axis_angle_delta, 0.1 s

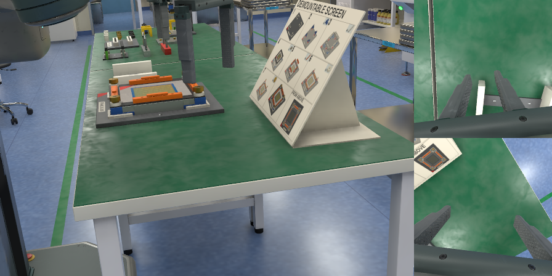R 477 -440 178, 0 1 -100, -70 -71 -1, 128. L 478 454 130, 0 -1 -100, 24 -97 1, 46. Base. Camera 299 -1424 385, 15 93 -33, 98 -19 -7

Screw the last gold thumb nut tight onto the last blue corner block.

right position: 0.0 -0.6 0.2; rotation: -0.90 -0.21 -0.37 0.4
left position: 0.0 0.0 0.0
base: 0.0 0.0 0.0
